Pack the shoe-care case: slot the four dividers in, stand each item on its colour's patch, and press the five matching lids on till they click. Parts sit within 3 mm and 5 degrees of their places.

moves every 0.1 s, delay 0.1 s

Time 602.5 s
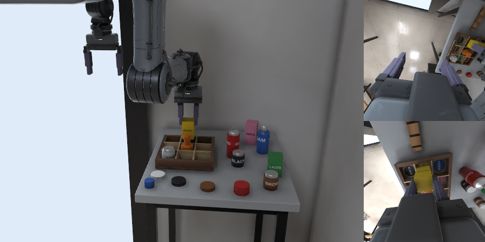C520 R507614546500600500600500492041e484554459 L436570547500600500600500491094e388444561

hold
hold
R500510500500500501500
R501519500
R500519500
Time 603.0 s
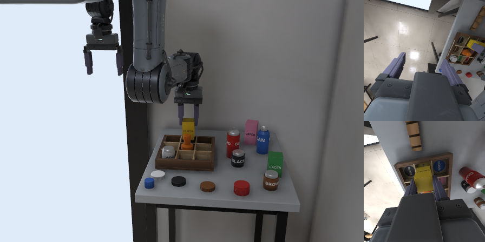C520 R507617546499600500600501491041e482554460 L436570547500600500600500491094e388444561

R501515501
R501510501
R500506500
hold
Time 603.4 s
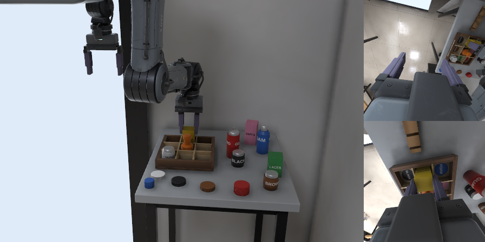C520 R508623546499600500600501492041e482554461 L436570547500600500600500491094e388444561

hold
R500501500500500500507
hold
hold
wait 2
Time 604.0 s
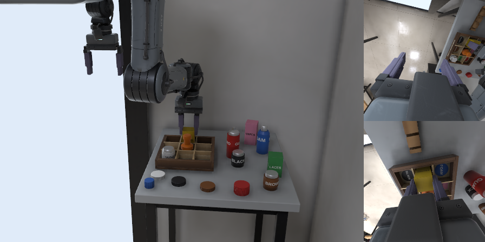C520 R508624546500600500600500492048e482554461 L436570547500600500600500491094e388444561

hold
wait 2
R500491500
R501483500
R505478501
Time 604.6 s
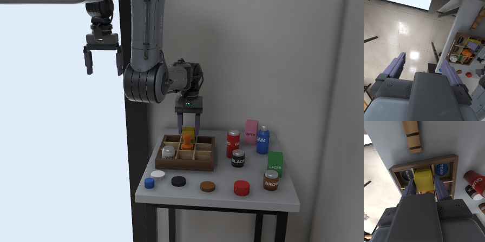C520 R508621546500600500600501492048e482554460 L436570547500600500600500491094e388444561

R510477502500501500510
R524484506500503500500
R538493509499504500500
R548497512499506500500
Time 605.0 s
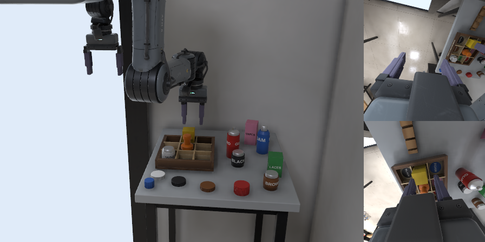C520 R515613548500600500599501489049e484555465 L436570547500600500600500491094e388444561

R554498513500507500500
R557498514500507499500
R556498514500506499500
R556498513500506499500
